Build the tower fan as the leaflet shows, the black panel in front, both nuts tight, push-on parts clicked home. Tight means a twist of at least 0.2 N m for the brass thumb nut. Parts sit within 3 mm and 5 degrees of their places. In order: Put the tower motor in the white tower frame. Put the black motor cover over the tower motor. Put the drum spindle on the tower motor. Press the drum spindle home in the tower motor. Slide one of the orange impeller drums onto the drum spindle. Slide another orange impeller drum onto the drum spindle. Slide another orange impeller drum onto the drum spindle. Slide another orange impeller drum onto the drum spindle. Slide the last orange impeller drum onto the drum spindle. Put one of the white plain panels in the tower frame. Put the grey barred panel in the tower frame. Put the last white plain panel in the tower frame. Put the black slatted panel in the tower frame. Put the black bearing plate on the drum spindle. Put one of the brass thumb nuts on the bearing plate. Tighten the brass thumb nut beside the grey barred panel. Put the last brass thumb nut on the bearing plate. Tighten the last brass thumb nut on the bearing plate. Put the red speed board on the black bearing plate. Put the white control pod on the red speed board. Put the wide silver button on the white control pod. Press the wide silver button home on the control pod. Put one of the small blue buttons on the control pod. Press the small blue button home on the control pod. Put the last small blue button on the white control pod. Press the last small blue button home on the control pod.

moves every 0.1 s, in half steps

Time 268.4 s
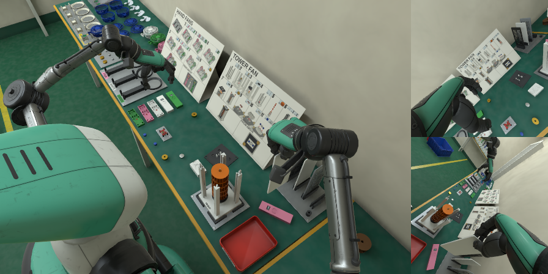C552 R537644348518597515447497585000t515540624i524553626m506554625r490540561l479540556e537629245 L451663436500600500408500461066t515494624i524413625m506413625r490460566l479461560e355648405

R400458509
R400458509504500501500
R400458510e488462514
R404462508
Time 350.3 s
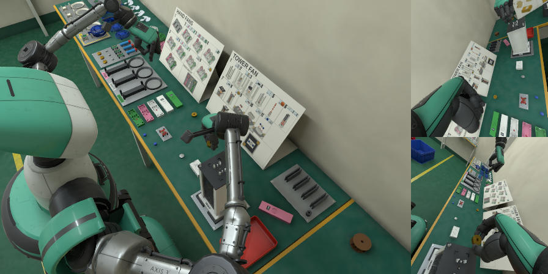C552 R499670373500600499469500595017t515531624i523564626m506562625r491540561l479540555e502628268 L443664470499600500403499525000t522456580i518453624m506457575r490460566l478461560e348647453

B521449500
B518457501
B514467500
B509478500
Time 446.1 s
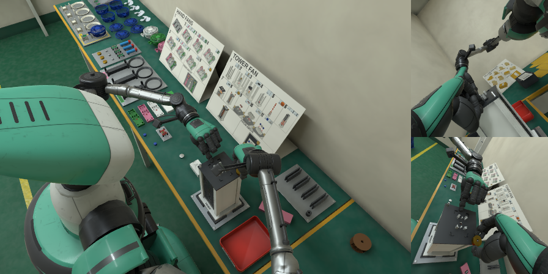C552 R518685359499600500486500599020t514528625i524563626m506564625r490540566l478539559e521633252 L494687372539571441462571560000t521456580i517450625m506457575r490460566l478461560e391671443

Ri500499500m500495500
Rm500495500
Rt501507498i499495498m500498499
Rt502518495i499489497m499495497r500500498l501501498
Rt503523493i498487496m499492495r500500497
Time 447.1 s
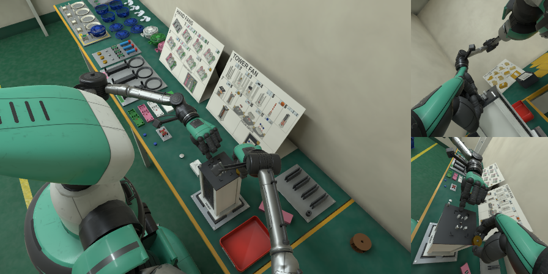C552 R518685360499600500486500599016t513529624i524560626m506560625r490540561l479540555e521633252 L494687372539571441462571559000t521456580i517450625m506457575r490460566l478461560e391671443

R503502499498514499500r500501497l500501498
R503502499498522499500
R503502499500530500500r500501498l500501498
R504502498500534500500
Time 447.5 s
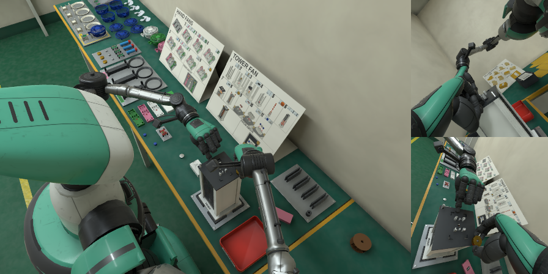C552 R518685360500600500501500600016t513529624i524560626m506560625r490541558l478541553e520630251 L494687372539571441462571559000t521456580i517449625m506457575r490460566l478461560e391671443

R504502498500536500500t505521493i498487496r500501498l500501498
R504502498500536500500t505520494i498488496
R504502498500534500500t505521493i498487495m499491496r500501499
R506502499500534500500t506524492i497486495m499490495e496480509
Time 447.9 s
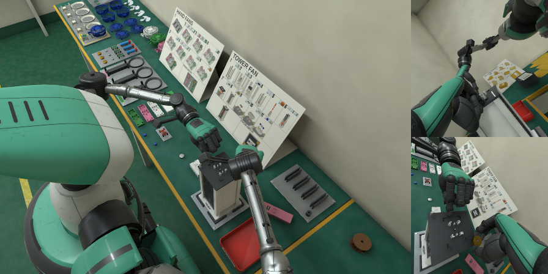C552 R518685359500600500527500596015t513530624i525560626m506560625r490542556l478542551e519628251 L494687372539571441462571559000t521456580i517449625m506457575r490460566l478461560e391671443

R506502499499536502500t506527490i497485494m499488494
R504502498499536502500t507528490i496484494
R503502499500534500500
R503502499498530499500m500491496
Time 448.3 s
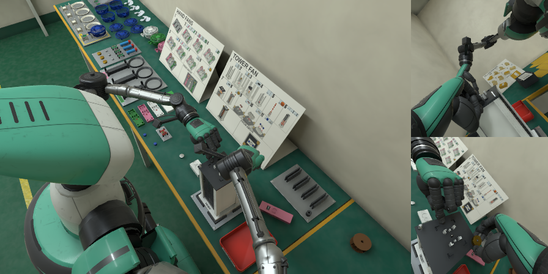C552 R518685359500600501551500586013t511531624i525560626m505558624r490542556l478542551e519625254 L494687372539571441462571559000t521456580i517449625m506457575r490460566l478461560e391671443

R503502499498522499500
R503502499500512500500
Rt510527489i496483493
R506502499499502502500 Li500499500
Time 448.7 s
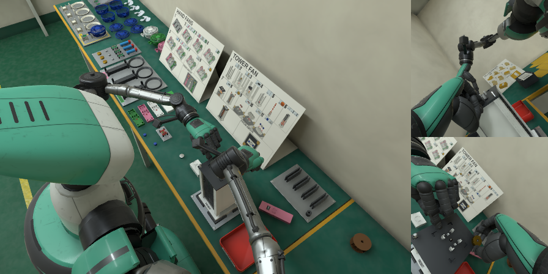C552 R518685359500600501560500580013t511531624i525560626m505559624r490542556l478542551e519624255 L494687372539571441462571559000t521456580i517449625m506457575r490460566l478461560e391671443

hold
hold
R503502499500506500500
R501504498500514500500
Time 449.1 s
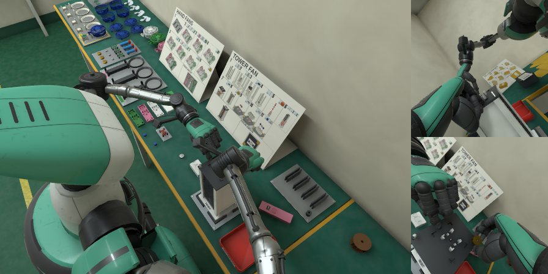C552 R518685359500600500561500579013t512531624i525560626m505558624r490542556l478542551e519623256 L494687372539571441462571559000t521456580i517449625m506457575r490460566l478461560e391671443

R503504499498524499500t510527489i495482492
R503504499498530499500e500478526
R503504499500534500500
R503504499500534500500
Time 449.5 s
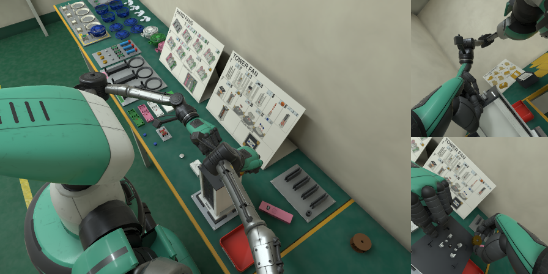C552 R518685359500600500576500565014t511531624i523561626m505558624r490542556l478542551e519620260 L494687372539571441462571559000t521456580i517449625m506457575r490460566l478461560e391671443

R503504499499528502500t511527489
R504504498499518502500
R504502498500514500500
R504502498498514499500t513528490
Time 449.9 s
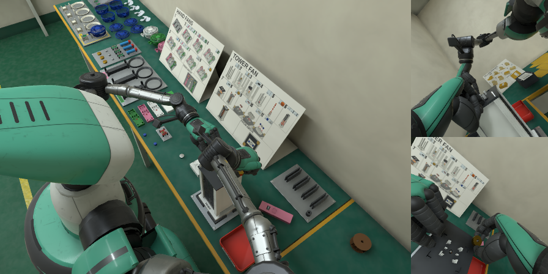C552 R518685359500600501585500553014t510530623i523561626m505558624r490542556l478542551e520618264 L494687372539571441462571559000t521456580i517449625m506457575r490460566l478461560e391671443

R504504498497514501500
R504504498499512502500
R502504497500512500500
R503504495500514500500
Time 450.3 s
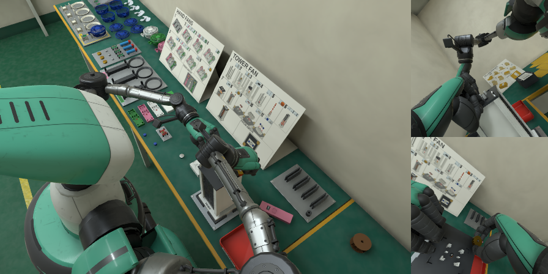C552 R518685359500600500589500546015t514530624i523560625m505559624r490542556l478542551e520617267 L494687372539571441462571559000t521456580i517449625m506457575r490460566l478461560e391671443

R503504495499514502500
R505504496499514502500
R504504498500514500500
R502504497500514500500 Li500500499
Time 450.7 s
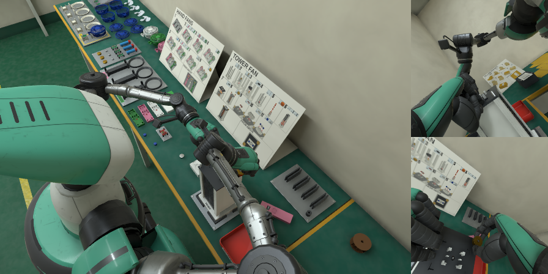C552 R518685359500600500593500538015t513530624i523560625m505560624r490542556l478542551e520616270 L494687372539571441462571559000t521456580i517448626m506457575r490460566l478461560e391671443

R503504495499512502500e496490514
R503504495499512502500
R503504495498514499500 Li500501499
R503504495498514499500 Li500501499
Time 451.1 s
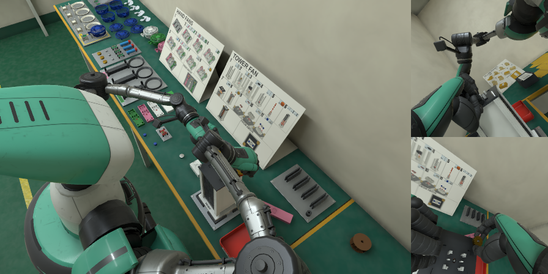C552 R518685359500600500595500530015t513530624i523560625m505560625r490542556l478542551e519614272 L494687372539570441462571559000t521456580i517448626m506457575r490460566l478461560e391671443

R503500499500498500500 Li500501499
hold
Li500501499
hold
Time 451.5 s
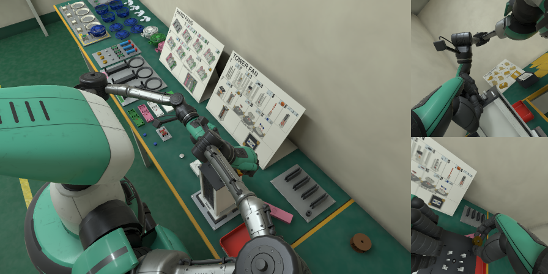C552 R518684360500600500595499531015t513530624i522560625m505560625r490542556l478542551e519615272 L494687372539571441462571559000t521456580i517449625m506457575r490460566l478461560e391671443

hold
R502502497499508502500
R502504497499516502500
R502504497499524502500
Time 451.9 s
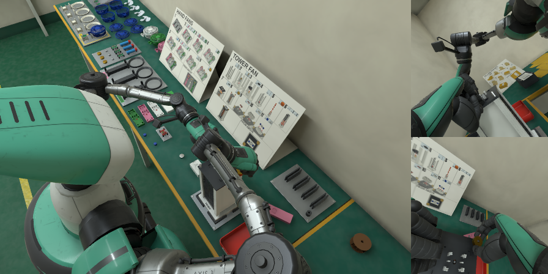C552 R518685360500600500596500526015t512530624i522560625m505560625r490542556l478542551e519614274 L494687372539571441462571559000t521456580i517450625m506457575r490460566l478461560e391671443

R503504495499528502500
R502504497499524502500
R501502498500516500500
R501502498500512500500t511528489m501492497 Li500499500
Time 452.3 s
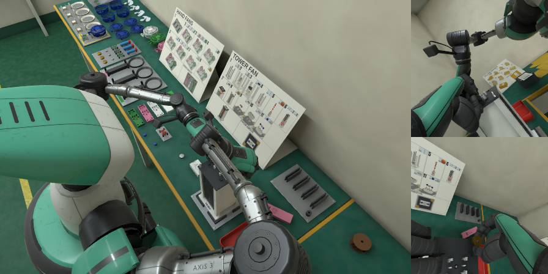C552 R518685359500600500599500511015t512530624i522560625m505559624r490542556l478542551e519613278 L494687372539571441462571559000t521456580i517450625m506457575r490460566l478461560e391671443

R501504498500512500500
R501504498499512502500 L502510497
R501504498499514502500e496492514
R501504498500520500500
